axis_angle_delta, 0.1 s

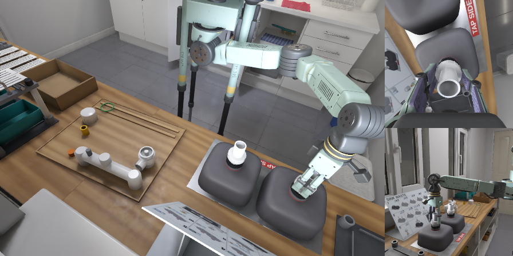R 688 430 146, 0 0 -100, -86 51 0, 54. Base. Camera 1087 167 659, -68 -15 -72, -29 95 7

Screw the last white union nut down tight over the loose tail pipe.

position: 0.1 0.0 -0.1; rotation: 0.00 0.00 -1.00 28.4; gripper: 4.4
base: 0.0 0.0 0.0
